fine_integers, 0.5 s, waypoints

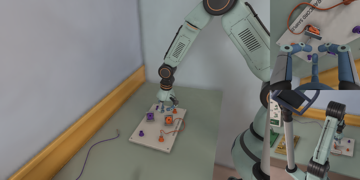R 418 113 893, 11 -1 -99, 70 71 8, 19, tips 0 -17 133, 15 9 133, -15 9 132. Base. Camera -137 689 1460, 72 -51 -47, -62 -78 -10
41837,11342,89342,11490,28085,578,1916,0,-1732,13264,1511,900,13256,-1538,902,13229,0,0,0

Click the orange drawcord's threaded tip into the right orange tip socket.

44329,7400,87020,12709,28608,67,1946,0,-1784,13257,1567,925,13287,-1633,951,13294,-5,11,0
